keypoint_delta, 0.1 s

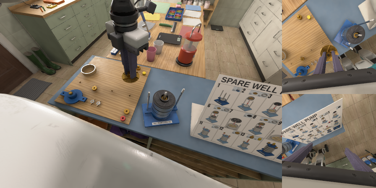R 481 157 40, 0 100 0, 62 0 -78, 128. L -42 298 315, 0 100 0, 73 1 -69, 21. Base. Head 23 54. Camera 1358, 0 81 58, 100 0 0

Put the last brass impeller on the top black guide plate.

R500500500 L549491479492500504508500496 B500500500 E500500
